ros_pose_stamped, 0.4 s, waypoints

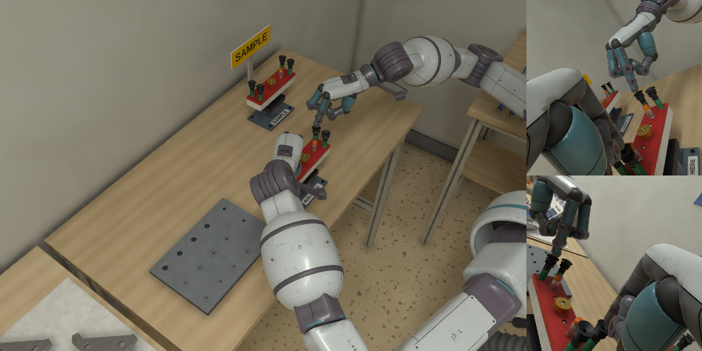R 704 170 203, 24 39 -89, 46 76 45, 0, tips 29 54 100, 26 60 154, 9 55 93. L 648 342 201, 28 -36 -89, -55 70 -45, 0, tips 30 -55 100, 26 -59 154, 8 -54 93. Camera 92 997 1123, 47 -47 -75, -71 -71 0
right_pose: {position: {x: 0.7040, y: 0.1704, z: 0.2026}, orientation: {x: 0.260, y: 0.937, z: 0.225, w: 0.064}}
right_gripper: {position: 0.0000}
right_thumb: {thumb_x: 0.0294, thumb_y: 0.0543, thumb_z: 0.1000}
right_index: {index_x: 0.0257, index_y: 0.0602, index_z: 0.1538}
right_middle: {middle_x: 0.0086, middle_y: 0.0545, middle_z: 0.0929}
left_pose: {position: {x: 0.6479, y: 0.3424, z: 0.2010}, orientation: {x: -0.319, y: 0.919, z: -0.221, w: 0.074}}
left_gripper: {position: 0.0000}
left_thumb: {thumb_x: 0.0299, thumb_y: -0.0547, thumb_z: 0.0997}
left_index: {index_x: 0.0260, index_y: -0.0594, index_z: 0.1535}
left_middle: {middle_x: 0.0084, middle_y: -0.0544, middle_z: 0.0928}

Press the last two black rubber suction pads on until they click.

right_pose: {position: {x: 0.7040, y: 0.1704, z: 0.1946}, orientation: {x: 0.261, y: 0.938, z: 0.221, w: 0.062}}
right_thumb: {thumb_x: 0.0296, thumb_y: 0.0550, thumb_z: 0.1006}
right_index: {index_x: 0.0254, index_y: 0.0595, index_z: 0.1535}
right_middle: {middle_x: 0.0083, middle_y: 0.0541, middle_z: 0.0925}
left_pose: {position: {x: 0.6480, y: 0.3424, z: 0.1950}, orientation: {x: -0.318, y: 0.919, z: -0.220, w: 0.074}}
left_thumb: {thumb_x: 0.0301, thumb_y: -0.0551, thumb_z: 0.0998}
left_index: {index_x: 0.0258, index_y: -0.0600, index_z: 0.1534}
left_middle: {middle_x: 0.0083, middle_y: -0.0544, middle_z: 0.0927}
